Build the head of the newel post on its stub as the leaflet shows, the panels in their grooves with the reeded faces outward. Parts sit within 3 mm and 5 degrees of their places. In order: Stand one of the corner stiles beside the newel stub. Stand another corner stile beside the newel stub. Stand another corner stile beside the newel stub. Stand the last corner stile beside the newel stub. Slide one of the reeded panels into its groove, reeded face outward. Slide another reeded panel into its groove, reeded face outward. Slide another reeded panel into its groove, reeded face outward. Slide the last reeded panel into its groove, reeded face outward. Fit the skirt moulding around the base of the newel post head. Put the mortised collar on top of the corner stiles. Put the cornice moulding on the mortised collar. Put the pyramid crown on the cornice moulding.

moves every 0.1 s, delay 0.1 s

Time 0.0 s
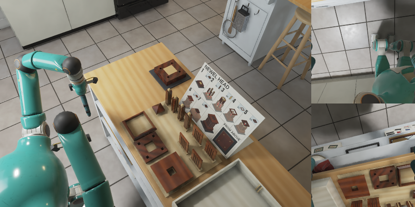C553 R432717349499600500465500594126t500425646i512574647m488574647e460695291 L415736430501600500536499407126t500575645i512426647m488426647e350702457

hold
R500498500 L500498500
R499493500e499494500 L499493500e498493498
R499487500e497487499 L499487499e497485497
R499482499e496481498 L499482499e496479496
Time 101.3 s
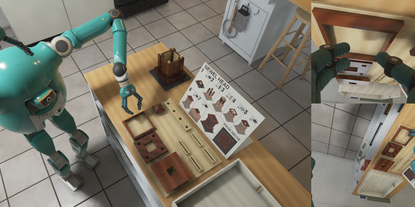C553 R369658412522597486558499582126t500425646i512574647m488574647e330636360 L469780446532582452580504559034t500526645i512475646m488475647e443703543

L500510499
hold
L500500500
hold
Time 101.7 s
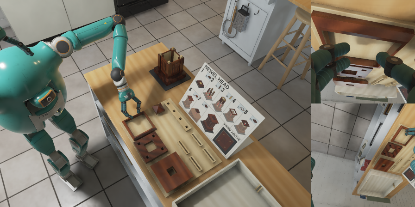C553 R369658412522597486558499582126t500425646i512574647m488574647e330636360 L468785445534581452578504562034t500526645i512475646m488475647e445708542

hold
Lt500510502i500490502m500490502
Lt500535502i500469502m500465502
Lt500557493i500447496m500443494
Lt500561481i500437483m500443486
Lt500544478i500452480m500455480
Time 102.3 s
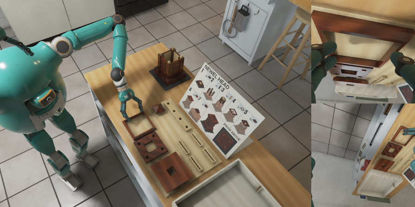C553 R369658412522597486558499582126t500425646i512574647m488574647e330636360 L468785445534581452578504562094t500557648i512447649m488444650e445708542

Lt500524484i500471483m500473483
Lm500486490
hold
Lt500506495
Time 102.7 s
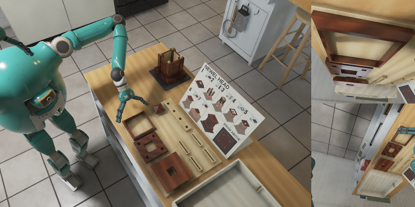C553 R369658412522597486558499582126t500425646i512574647m488574647e330636360 L469785445534581452578504562126t500596632i512399630m488400630e445708542

Lt500502497
Lt500497502i500504502m500504502
L500502500t500495504i500506504m500506504
L500505500i500506503
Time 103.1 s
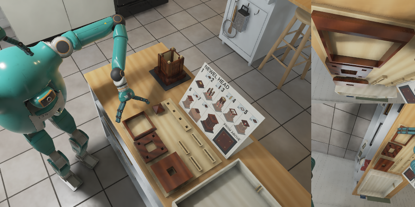C553 R369658412522597486558499582126t500425646i512574647m488574647e330636360 L469785445534581452578504562126t500600627i512401630m488400630e445708542

L500506500t500495504i500506503m500506503
L501506500t500495504i500506503m500505503
L501506500t500496504i500505504m500505503
L500507500501500500500t500496503i500505504m500505503
